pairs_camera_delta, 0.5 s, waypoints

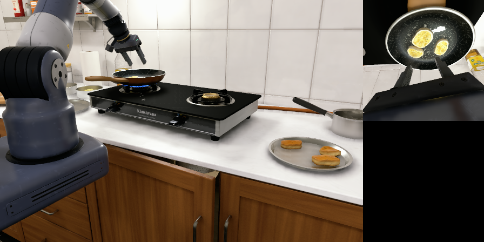R -198 -261 1249, 33 65 69, -91 2 42, 63. Base. Camera 1242, -1 -95 -33

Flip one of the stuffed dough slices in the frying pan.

position x=-2 y=+11 z=-1 rotation rx=-25.8 ry=-29.1 rz=-38.7 | base forward=+0 left=+0 turn_left=+0.0
